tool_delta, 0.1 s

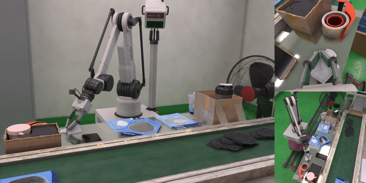R -318 510 1315, -40 69 -60, -84 0 55, 4. Camera 536, 0 24 97, 100 -2 0

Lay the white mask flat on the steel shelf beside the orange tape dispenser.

R495500505500500500496
